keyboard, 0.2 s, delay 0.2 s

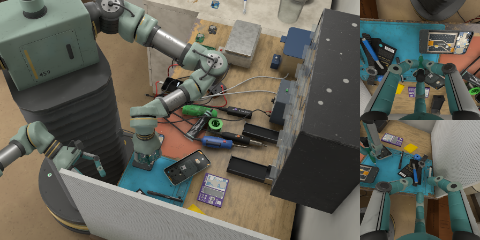R -250 1118 552, 78 50 -38, -51 15 -85, 36, tips 0 -26 146, 23 13 147, -22 12 146. L -93 1159 660, 0 100 0, -23 0 97, 6, tips 0 14 146, 10 -5 147, -8 -3 146. Base. Camera 1259, 1 82 58, 100 -1 0

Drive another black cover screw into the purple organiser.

L> a1 w2 e24 z29
